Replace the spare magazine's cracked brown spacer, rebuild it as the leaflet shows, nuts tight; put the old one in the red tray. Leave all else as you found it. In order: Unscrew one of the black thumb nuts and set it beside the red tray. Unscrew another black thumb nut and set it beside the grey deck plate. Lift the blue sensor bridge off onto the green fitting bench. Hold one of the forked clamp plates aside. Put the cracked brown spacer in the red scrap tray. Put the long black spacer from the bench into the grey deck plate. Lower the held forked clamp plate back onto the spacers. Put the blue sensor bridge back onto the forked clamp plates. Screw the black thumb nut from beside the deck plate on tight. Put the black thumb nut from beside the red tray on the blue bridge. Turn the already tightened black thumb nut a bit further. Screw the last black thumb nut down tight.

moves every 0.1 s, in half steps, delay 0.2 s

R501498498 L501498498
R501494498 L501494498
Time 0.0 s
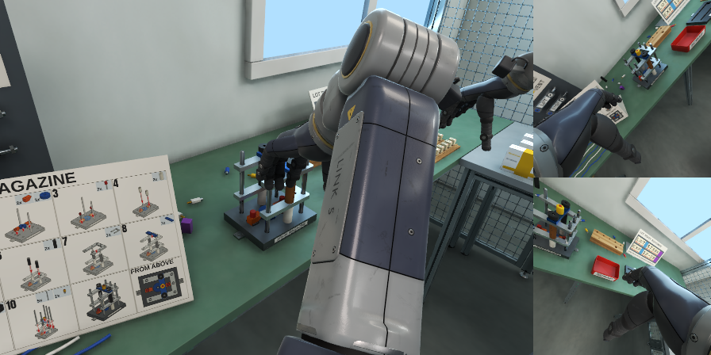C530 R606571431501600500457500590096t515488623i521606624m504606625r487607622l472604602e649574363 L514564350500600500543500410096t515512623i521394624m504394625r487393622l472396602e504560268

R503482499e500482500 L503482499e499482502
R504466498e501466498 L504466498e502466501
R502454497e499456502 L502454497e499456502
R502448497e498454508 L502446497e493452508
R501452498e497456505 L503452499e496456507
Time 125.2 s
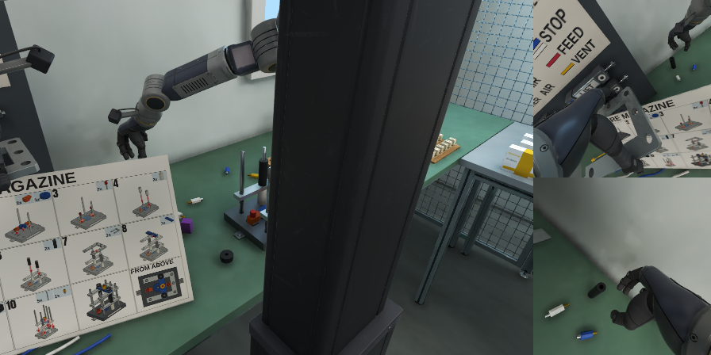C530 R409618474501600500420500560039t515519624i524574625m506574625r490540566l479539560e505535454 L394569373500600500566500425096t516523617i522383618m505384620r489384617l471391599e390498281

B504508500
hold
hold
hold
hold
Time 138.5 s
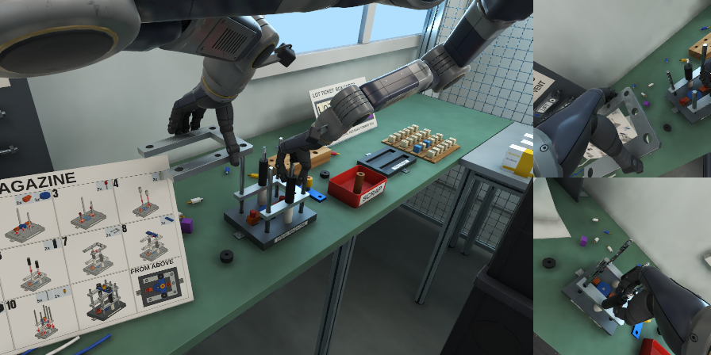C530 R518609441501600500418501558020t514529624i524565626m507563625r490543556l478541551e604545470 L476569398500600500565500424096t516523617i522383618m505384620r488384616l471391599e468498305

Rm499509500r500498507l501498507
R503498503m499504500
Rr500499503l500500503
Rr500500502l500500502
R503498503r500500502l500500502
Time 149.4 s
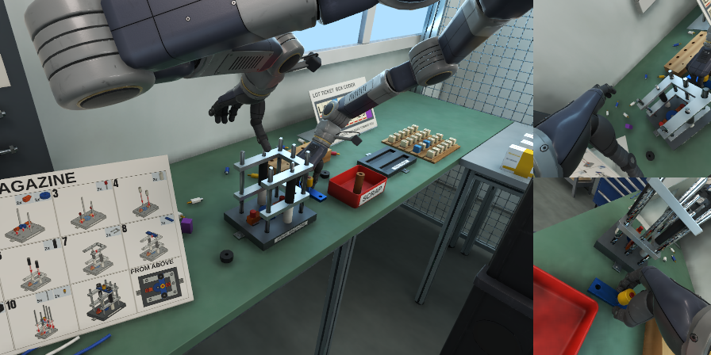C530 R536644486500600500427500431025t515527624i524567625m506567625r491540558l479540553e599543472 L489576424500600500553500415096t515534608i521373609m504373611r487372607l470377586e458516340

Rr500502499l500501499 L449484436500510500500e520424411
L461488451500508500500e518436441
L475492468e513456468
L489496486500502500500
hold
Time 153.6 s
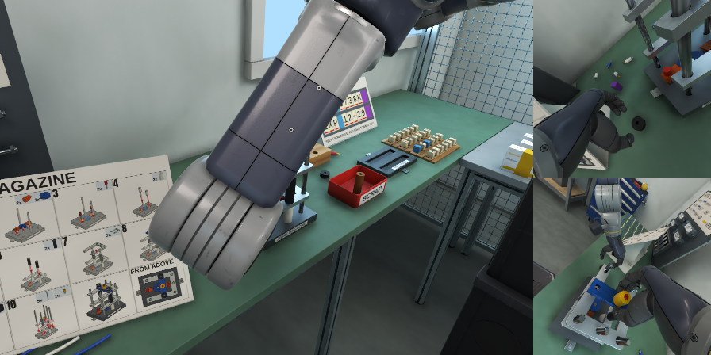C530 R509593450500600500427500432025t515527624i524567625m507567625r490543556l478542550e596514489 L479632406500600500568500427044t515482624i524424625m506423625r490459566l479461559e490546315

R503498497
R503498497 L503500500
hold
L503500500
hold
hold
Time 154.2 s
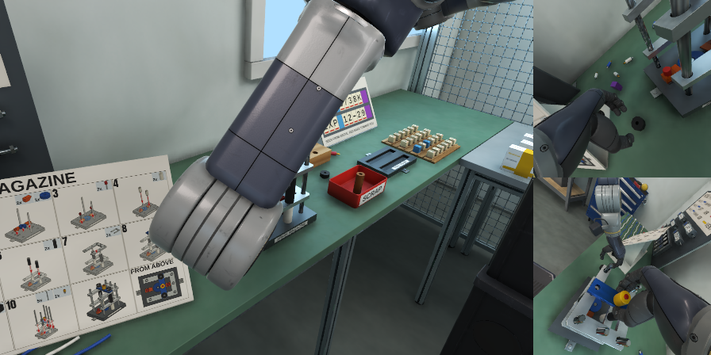C530 R509593450500600500427500432025t515527624i524567625m507567625r490543556l478542550e596514489 L479633406500600500568500427044t515482624i524424625m506423625r490459566l479461559e490546316

hold
R500502500500502500500
R501506501
R503508500
R503508500
R501508499
R501508499
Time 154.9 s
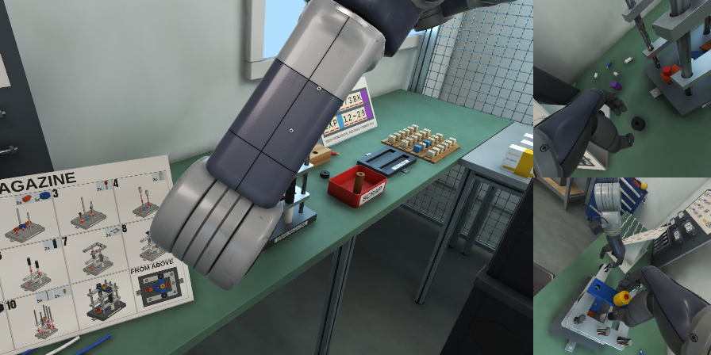C530 R509594450500600500427500432025t515527624i524567625m507567625r490543556l478542550e596515489 L479633406500600500568500427044t515482624i524424625m506423625r490459566l479461559e490546316

R501508499
R501508499
R503508497
R503508500
R503508500
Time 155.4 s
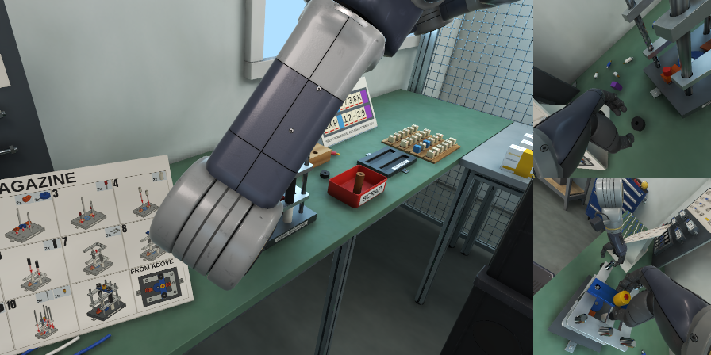C530 R509597450500600500427500432025t515527624i524567625m507567625r490543556l478542550e595517488 L479633406500600500568500427044t515482624i524424625m506423625r490459566l479461559e490546316

R501508499
R501508499
R501508499
hold
hold
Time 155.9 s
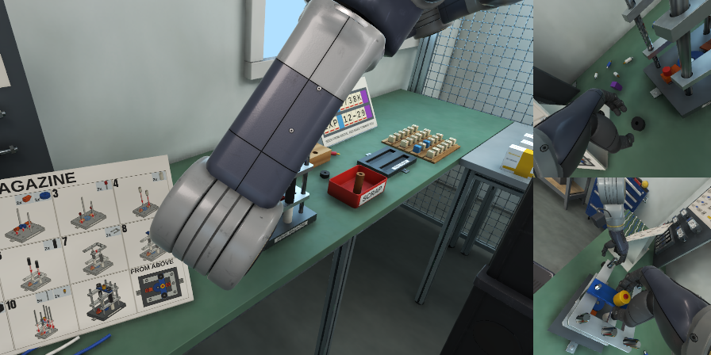C530 R509600450500600500427500432025t515527624i524567625m507567625r490543556l478542550e595519487 L479633406500600500568500427044t515482624i524424625m506423625r490459566l479461559e490546316

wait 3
R503498500
hold
Rt502515496m499492496
hold
hold
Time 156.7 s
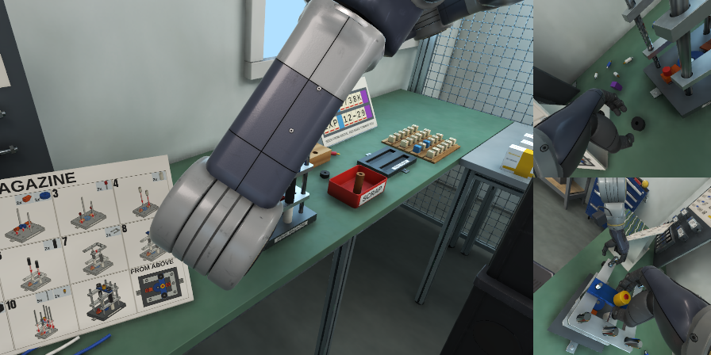C530 R509601450500600500427500432025t515527624i524567625m507567625r490543556l478542550e595520487 L479633406500600500568500427044t515482624i524424625m506423625r490459566l479461559e490546316

hold
hold
R503500500t501507498i500496499m500496499 L507510504
R503500500500498500500t499500500i500499500m500499500 L511524509
R503498500500500500500t500499500i500502500m500501500 L513534510500500500500
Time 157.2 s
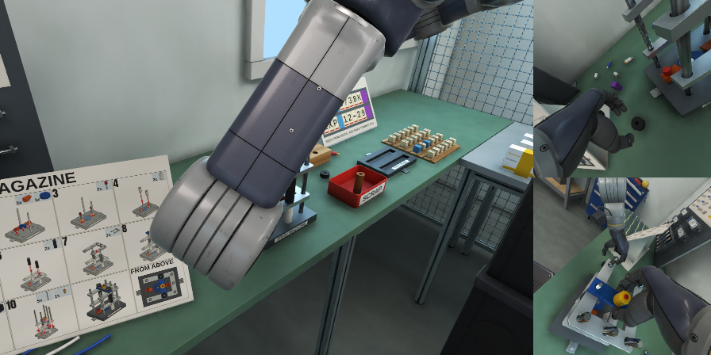C530 R509601450500600500427500432025t515527624i524567625m506567624r490543556l478542550e595520487 L479633406500600500568500427044t515482624i524424625m506423625r490459566l479461559e490546316

Rt500498500i500503500m500503500 L510538507
Rt500497500i500504500m500504500 L506534503
Rt500494500i500507500m500507500r500499502l500499501 L503526500t500496500i500504500m500504500
Rm500505501r500497503l501498505 L501514499t500488500i500512500m500512500
Rr500498506l500498504
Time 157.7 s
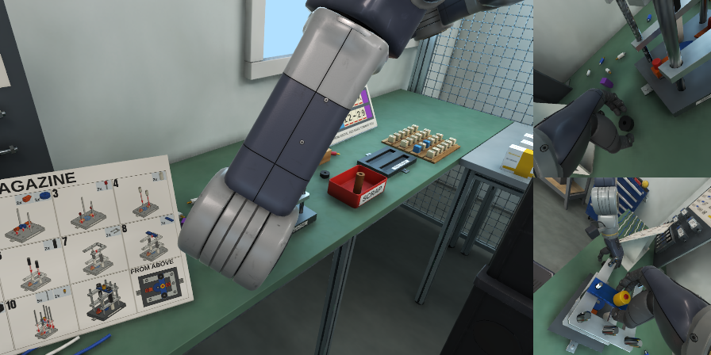C530 R509601451500600500427500432032t515523624i524571626m506571624r490543556l478542550e596520487 L481642408500600500568500427044t515482624i524424625m506423625r490459566l479461559e494551320

Rr500499504l501498506 Lt500497500i500501500m500501500
Rr500500503 Lt501489497i499503499m500504498r500500498l500500498
Rt500499500r500500502l501500504 Lt502478493i498508497m499509496r500500497
Rr500500502l500500502 L501500499t502474491i498513496m499513495l501500497
Rr500500502l500500502 Lt502477492r500500497
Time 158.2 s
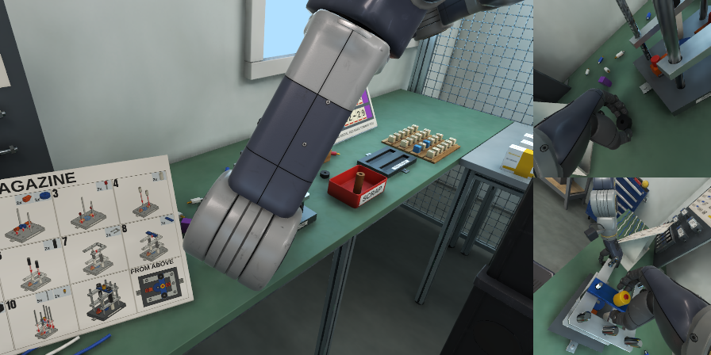C530 R509601451500600500427500432042t515519624i524576626m506575625r490540562l479539557e596520487 L481644408500600500568500427026t515472624i524432625m506431625r490459565l479461559e495552321

Rr500500502 Lt502477492i499514496m500514495r500500497l501499497
Rr500500502
Rr500500502 Lr500500497l500500498
R501496499e496494501 L501496499t501476491r500500497l500500498
R503482497e498482507 L501480499
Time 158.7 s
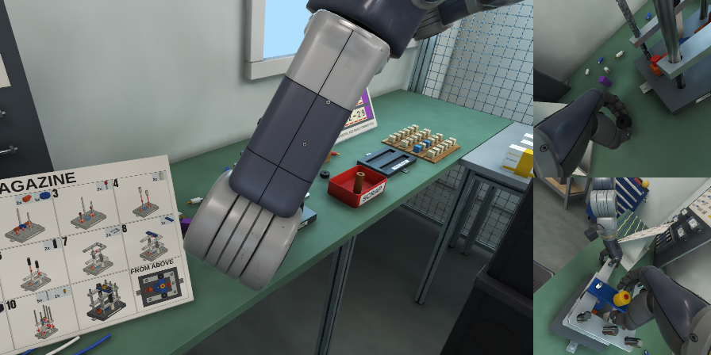C530 R509601451500600500427500432042t515518624i524576626m506575625r490540565l478539560e596520487 L481644408500600500568500427023t516471624i524434625m506433625r490460561l479460555e495552321

R503462500t500499500m500501500 L501462499i498512497m500512495r500499497l500499498
R507442507500502500500 L507440502
R515432519500506500500 L513420507
R536450546500510500500e548466515 L520410514r499499499l500499499
R553472572500514500500e568480510 L527406522
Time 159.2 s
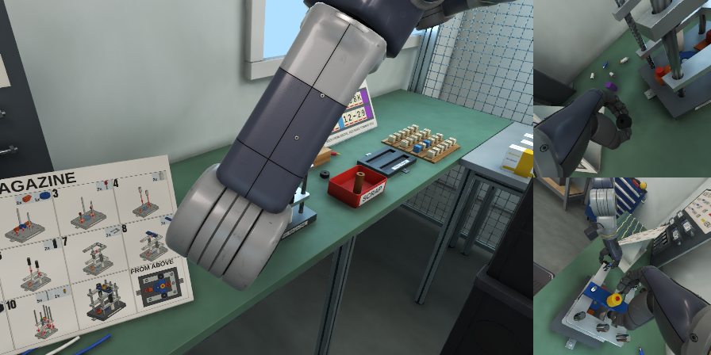C530 R510591452500600500426500433043t515518624i524576626m506576625r490540566l479539560e597515489 L482633408500600500568500427023t515471623i524434625m506433625r491459557l479459552e492549318

R559488584500516500500e575492503 L529404525
R559498584499516499500e574502496 L528404526m500513495r500499499e481496515
R559502584500516500500e569504491 L528404526
R558506583500518500500e564506488 L528404523
R555522577500518500500e550514485 L528404523
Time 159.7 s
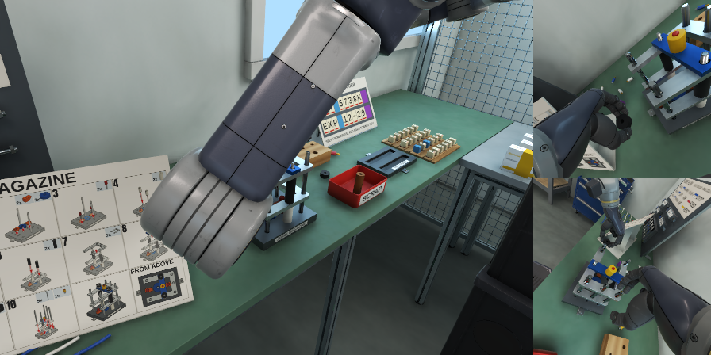C530 R524586472500600500417500444043t515518624i524576626m506576625r490540566l479539560e615510491 L489607415500600500568500427023t515471623i525434625m506433625r490458556l478458551e487545318

R550540572500518500500 L531408526
R544560563501518499500 L540424539
R537576553501518499500 L554444550
R533582546500516500500e502550479 L565474559
R532582544500516500500e496546479 L568504562e550536586
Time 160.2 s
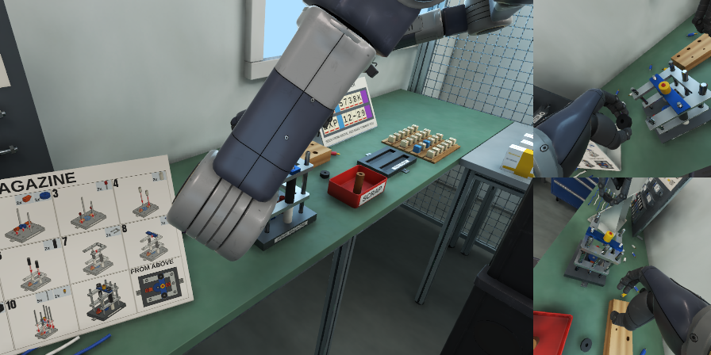C530 R538597492500600500409500459043t515518624i524576626m506576625r490540566l479539560e629516486 L498583424500600500568500427023t515471623i525434625m506433625r490457556l478458551e489552330

R530582543501518499500e492548477 L567526558e540522570
R529582541503516500500e485550476 L560536550e527512557
R529580539501516501500e478548477 L540534536
R528576537501516499500 L522528520503504500500
R521558527501512499500 L510516507501532499500
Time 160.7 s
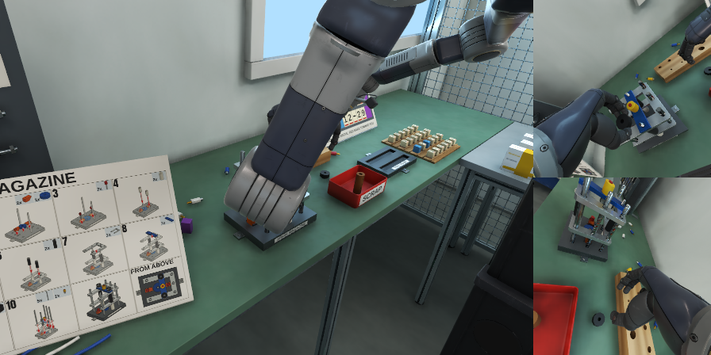C530 R547621505500600500403500474043t515518624i524576626m506576625r490540566l479539560e628530480 L516587439500600499568499427023t515471623i525434625m506433625r490457556l478458551e501560351

R512536516 L503504500501562499500e450480465
R507516507503504500500 L497498497503578500500
L499498496500578500500
L500498494500550500500
L501498496501518499500
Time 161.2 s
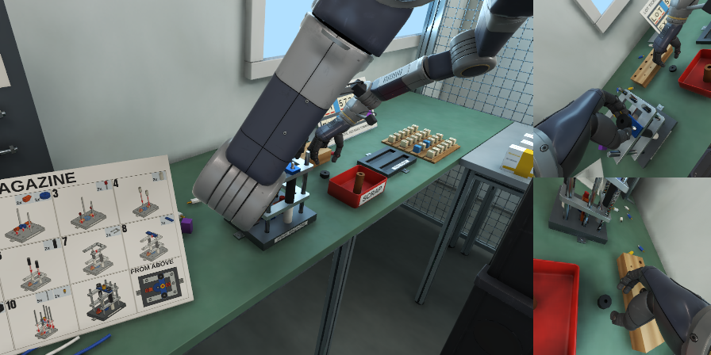C530 R551632511500600500402500482043t515518624i524576626m506576625r490540566l479539560e622538475 L517590442499600500528500404023t515471623i525434625m506433625r490457556l478458551e492556348

hold
hold
hold
hold
Li497513496
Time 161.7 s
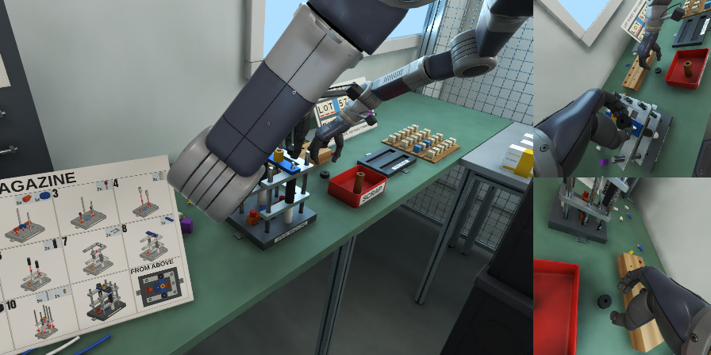C530 R551632511500600500402500482043t515518624i524576626m506576625r490540566l479539560e622538475 L518590441500600500514500401023t515471623i525434625m506433625r490457556l478458551e485552346

R500500497
hold
L500500497
hold
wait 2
Le513508496
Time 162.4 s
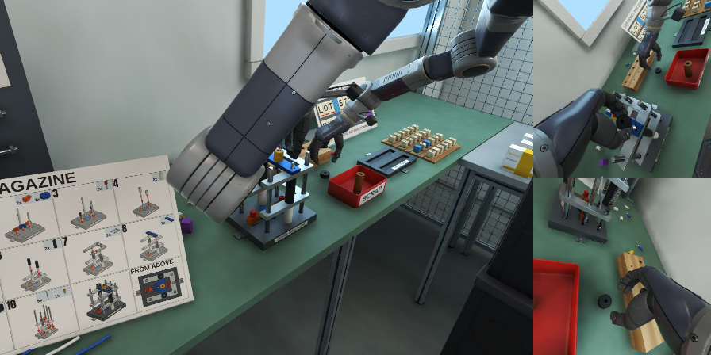C530 R551632511500600500402500482043t515518624i524576626m506576625r490540566l479539560e622538475 L517590441500600500514500401023t515471624i524434625m506433625r490457556l478458551e485552346

Le534522489
Le547528488
Le548526489
Le531516495
R500498497
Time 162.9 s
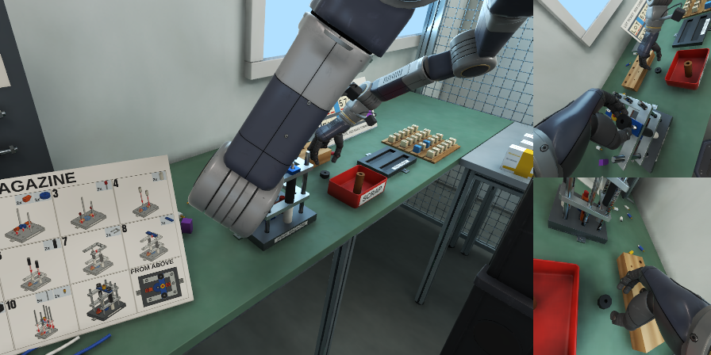C530 R551632511500600500402500482043t515518624i524576626m506576625r490540566l479539560e622538475 L517590441500600500514500401023t515471624i524434625m506433625r490457556l478458551e492556344

hold
hold
hold
L501502496
L503506494
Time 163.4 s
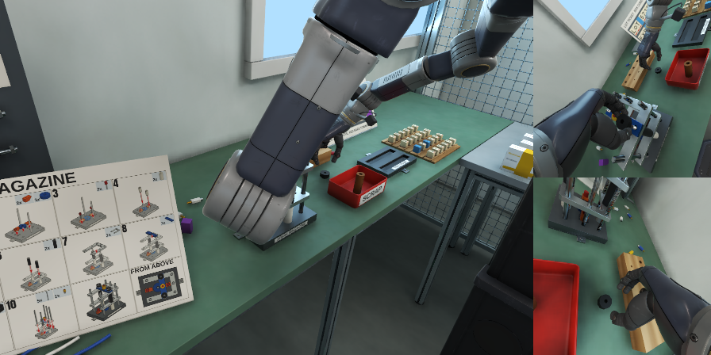C530 R551632511500600500402500482043t515518624i524576626m506576625r490540566l479539560e622538475 L517590441500600500514500401023t515471624i524434625m506433625r490457556l478458551e496558343

L502508493
L502508493
L503508494
L501508496
L501508496
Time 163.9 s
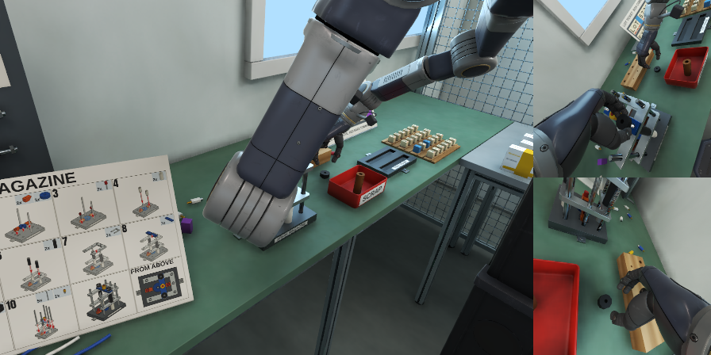C530 R551632511500600500402500482043t515518624i524576626m506576625r490540566l479539560e622538475 L518592441500600500514500401023t515471624i524434625m506433625r490457556l478458551e496558342

L500506497
L499504499
hold
hold
L499500496
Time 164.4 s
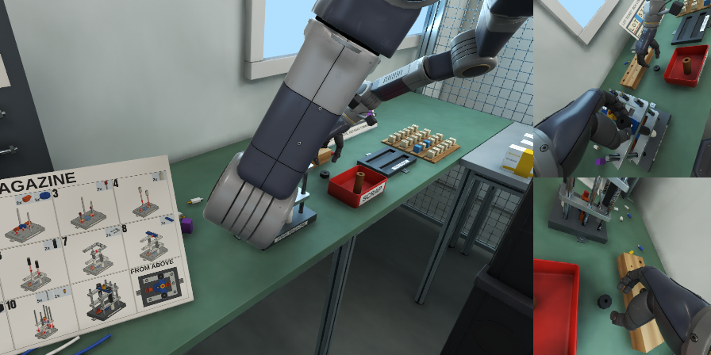C530 R551632511500600500402500482043t515518624i524576626m506576625r490540566l479539560e622538475 L518594441500600500514500401023t515471624i524434625m506433625r490457556l478458551e496558341

L500500494
L503502494t500476492
hold
L503500497
L503500500
L501500501
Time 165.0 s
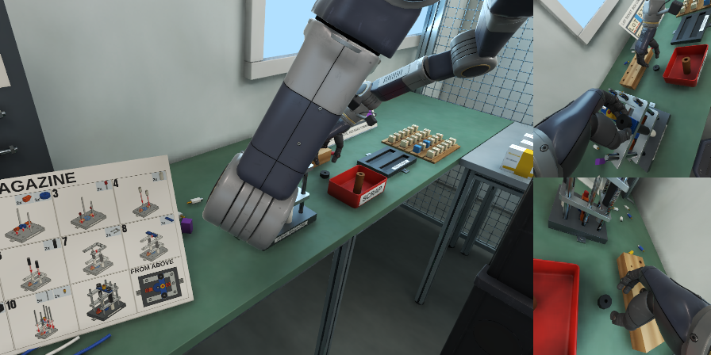C530 R551632511500600500402500482043t515518624i524576626m506576625r490540566l479539560e622538475 L518595440500600500514500401023t514471624i524434625m506433625r490457556l478458551e496558341

L499502499
L497502497t504475491m500512496
hold
L497502497
L499504496
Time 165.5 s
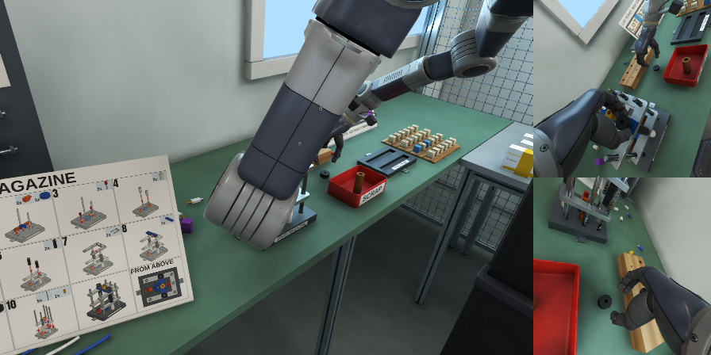C530 R551632511500600500402500482043t515518624i524576626m506576625r490540566l479539560e622538475 L518595441500600500514500401023t513472624i523435625m506433625r490457556l478458551e496558341

L501506496
L503506497
L501506499
hold
hold
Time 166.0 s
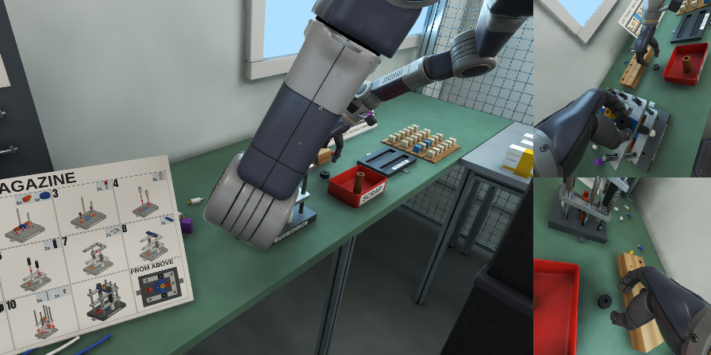C530 R551632511500600500402500482043t515518624i524576626m506576625r490540566l479539560e622538475 L518596440500600500514500401023t515472624i523435625m507433625r490457556l478458551e496558341

hold
L500502497500542500500t502482495i499508498m500508497
L501502496500582500500t500495499i500502499m500502499
L500502497499592499500t500499500i500501500m500501500e381414535
L500502497499590499500t500499500i500501500m500501500
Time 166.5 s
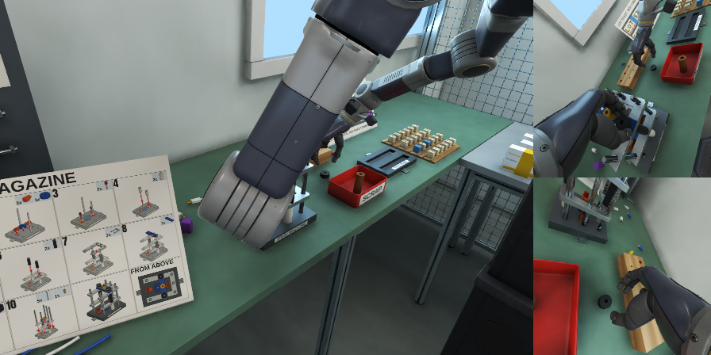C530 R551632511500600500402500482043t515518624i524576626m506576625r490540566l479539560e622538475 L518597440500600500510500400023t514472624i523435625m507433625r490457556l478458551e491555341

L500500497500590500500t500499500i500498500m500499500r500501502l500501502e427422560
L499498499500588500500t500493499i500501500m500502499r500502509l501502508
L500498500501588499500t500487497i499505499m500505498r500502507l501502505
L500496500500594497500t500482495i499509498m499509497r500500502l501500501
L503496500500604497500r500500497
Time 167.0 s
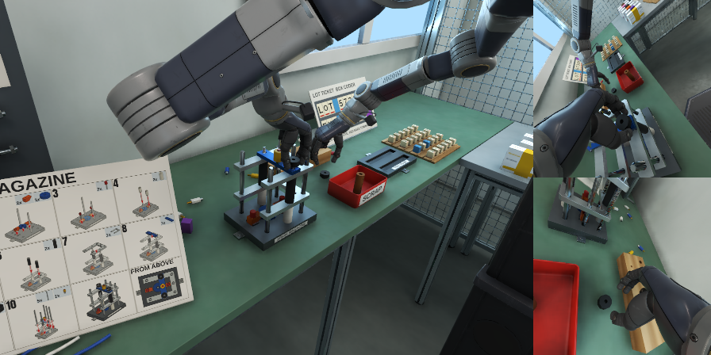C530 R551632511500600500402500482043t515518624i524576626m506576625r490540566l479539560e622538475 L517597440499600499425498433026t516473624i524432625m506432625r490459559l478460553e468535355

L503496500500610497500t499485496e518472611
L503496500501610499500t499487496i499507498m500506498r500500497l500500498
L503496500501610499500t498489497i499506499m501505499l500500498e539464612
L504494499500610500500t498490497i499504499r500499497
L504494499500610500500t498491498m500504499l500499498
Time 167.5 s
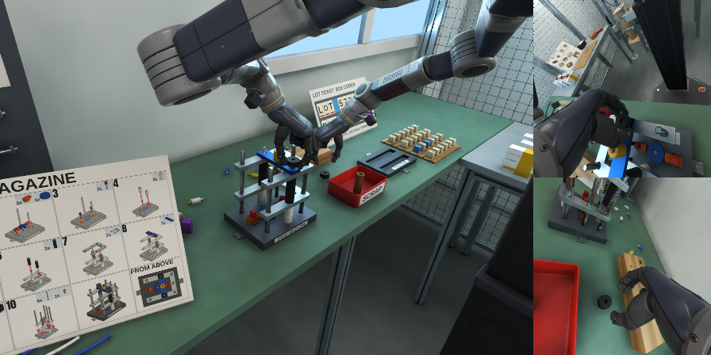C530 R551632511500600500402500482043t515518624i524576626m506576625r490540566l479539560e623538475 L517597440499600500403499524023t516471624i524434625m506433625r490459560l479460554e471528380

L503496497499610499500t498493498i499503499m500503499e561468583
L501494499500580500500t499497499i500501499m500501499r499500500l501500500
L503494497499536501500t500499500i500499500m500499500r500501501l500501501
L501496496500478500500t500502500i500499500m500499500
L501496496500426500500t499503500i500497500m500497500e464516457
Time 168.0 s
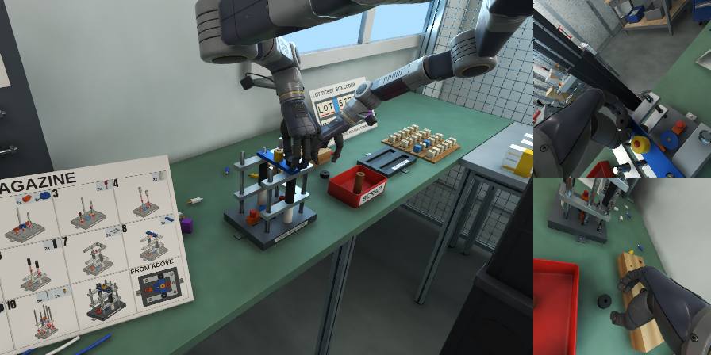C530 R551632512500600500402500482043t515518624i524576626m506576625r490540566l479539560e623538475 L517597441500600500463500593025t516472624i524433625m506432625r490459557l478459552e484520402

L499498496500398500500t499504500i500496500m500496500
L499500496500392500500t500505500i500496500r500500502l501500502e448530417
L499500496500392500500t500504500l500500503
L499498496500392500500i500499500r500499505l500501503e459532395
L500498497501390501500t499501500r500500504l500500502
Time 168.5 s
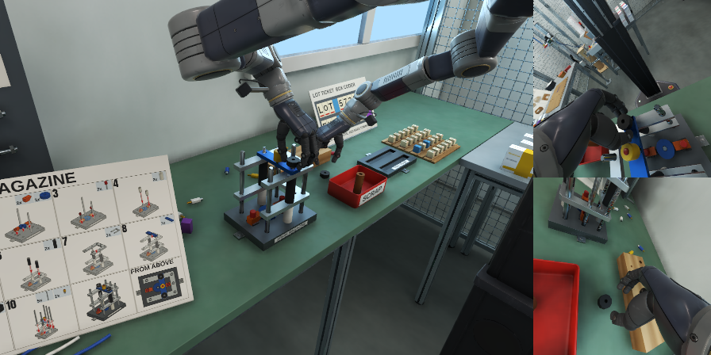C530 R551632511500600500402500482043t515518624i524576626m506576625r490540566l479539560e623538475 L517597441500600500415500552034t516477625i524428625m506428625r490460558l478460553e475525389

L501500496501392501500l500500502e481526394
L501500496501400499500r500500502
L501498496501408499500r500500502l500500502
L501500496500414500500
L503500497500418500500r500500502l501500502
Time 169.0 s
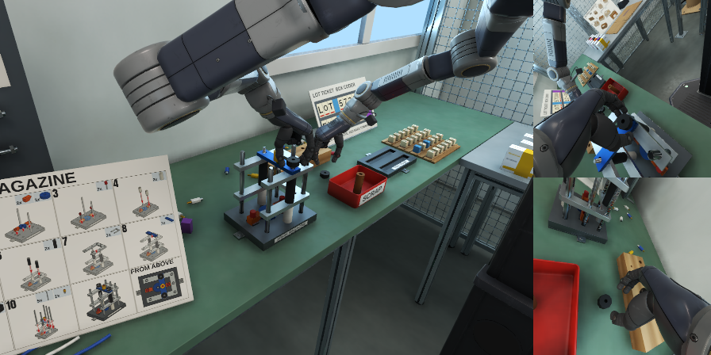C530 R551632511500600500402500482043t515518624i524576626m506576625r490540566l479539560e622538475 L517597441499600500411499454037t515479625i524427625m506427625r490460563l478460557e467532360

L503500497500418500500
L501498499500414500500t500494500i500505500m500505500l501501501
L501498499500410500500
L499500499500416503500i500505500m500505500
L499500499500448503500t500495499m500502499
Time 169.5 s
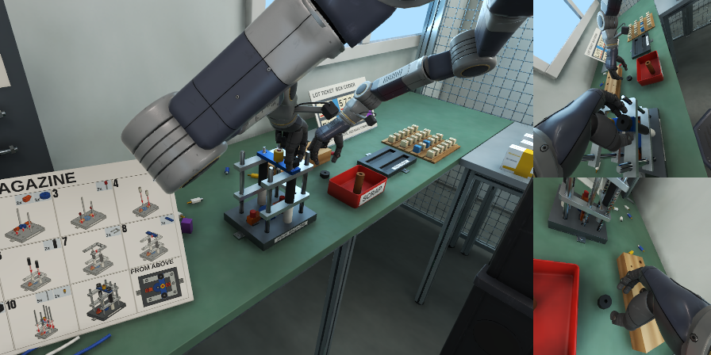C530 R551632511500600500402500482043t515518624i524576626m506576625r490540566l479539560e622538475 L518597440501600500472500404036t515478625i524428625m506428625r490459566l479461559e477545345

L500500497499488501500t502484495i499506498m500506497r500500498l500499498
L500504497499538501500t504474491i498511496m499511495r500500497l500500497
L500504497499576501500t503478493i499508497m499508497l501500497
L500502497499586501500t503476492i499509497m500508497r500500497l501500497
L500502497499584499500t503473491i499511497m500510497r500500497
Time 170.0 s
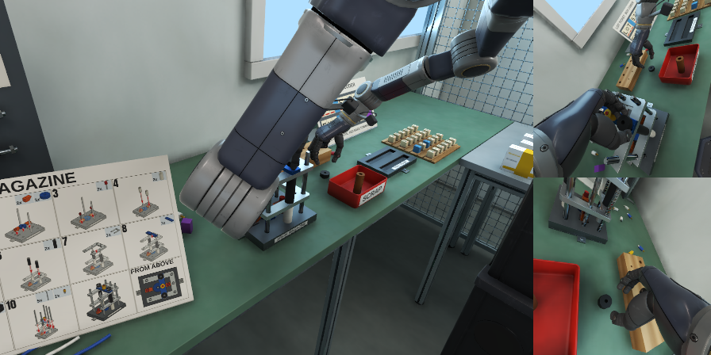C530 R551632511500600500402500482043t515518624i524576626m506576625r490540566l479539560e622538475 L518597441500600500499500400024t514473624i523435624m506435624r490460564l479461558e487553342

L500502497499584499500l500500498
L499500499499582501500t502475491r499500497l500500498e461442563
L500500500500582500500t501478492i498510497m500509497l500500498
L500502500500588500500t500484495i499507498m500506498r500500497l500499498
L500502500500598500500t500486496i499506499m500505499r500499497
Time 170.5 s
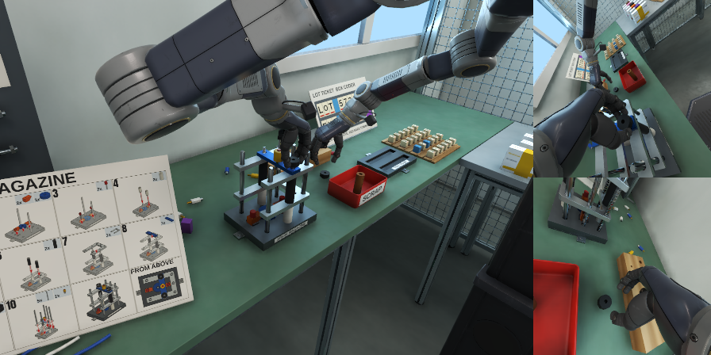C530 R551632511500600500402500482043t515518624i524576626m506576625r490540566l479539560e622538475 L517597440499600500429499430023t515472624i524434625m506435624r491460560l479461554e465531355

L500500500499608499500t500487497m500504499l500499499e521480605
L501500499499612499500t499488497l500499499
L501500499500612500500r500499499e541470614
L501500499500612500500t499489497i499506499l500499499
L501500499500612500500r500498499e561468603
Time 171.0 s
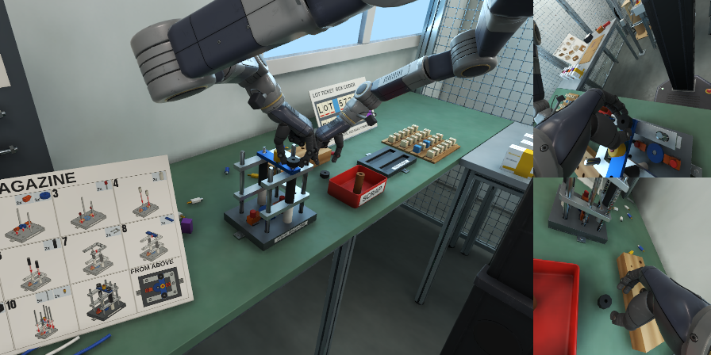C530 R551632511500600500402500482043t515518624i524576626m506576625r490540566l479539560e622538475 L517597441500600500401500516024t515472624i523433625m506434624r490459557l479459552e469526378

L501500499499612499500
L501500499499596499500t500493498i500503499m500503499r500499500
L501500499500554500500t500499500i500501500m500501500r500501500e532484539
L500500497500520500500t500501500i500499500m500499500
Lt500502500i500497500m500497500r500501500
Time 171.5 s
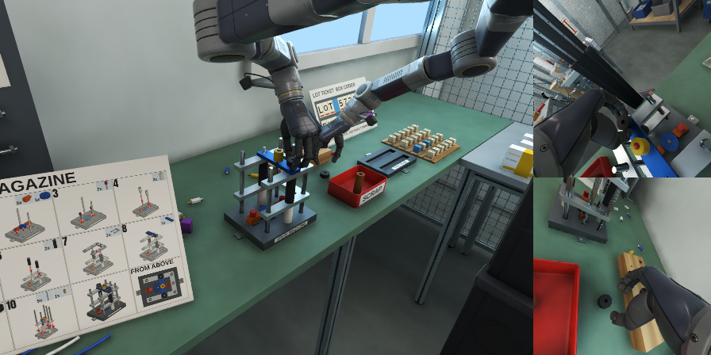C530 R551632511500600500402500482043t515518624i524576626m506576625r490540566l479539560e622538475 L517597441500600500460500592024t514473624i523433625m506434624r490457556l478458551e483519402

Lt500503500i500496500m500496500
L501498499500502500500t500503500i500496500m500496500
Li500499500
L501498499500484500500t500502500i500499500r500501502l500501501
L500498497500440500500t501502500m500499501r500501506l501502505
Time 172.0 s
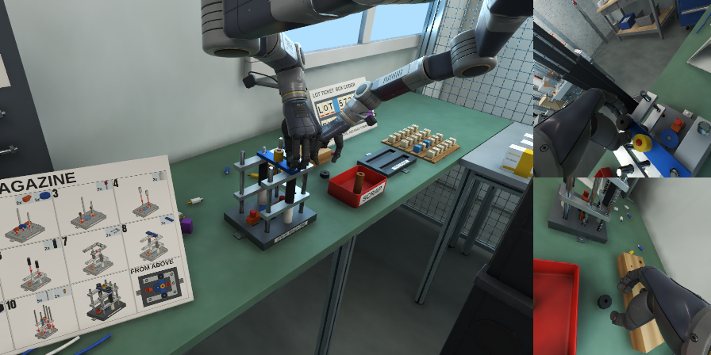C530 R551632511500600500402500482043t515518624i524576626m506576625r490540566l479539560e622538475 L517597441500600500468500595032t514476624i523429625m506430624r490458556l478458551e485518403

L499498496501404499500l500501504e449522438
L497498494501392499500i500499500m500499501l500501503
L499498496500392500500r500500502l500500502e446528407
L501498496501392499500r500500502
L501498496501392499500e461528393
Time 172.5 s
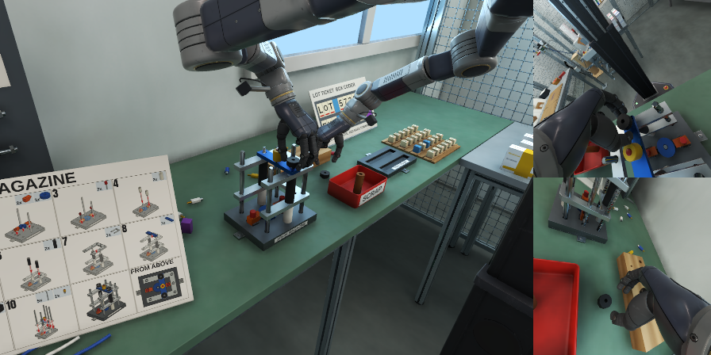C530 R551632511500600500402500482043t515518624i524576626m506576625r490540566l479539560e622538475 L517597441499600500419499559036t515478624i523428625m506428625r490459562l478460555e475522391

L501498499500390500500r500500502l500500502
L500500497500394500500r500500502e480514405
L501500496501406499500
L501500496500414500500r500500502l500500501e508530428
L503498497500416500500e525546437
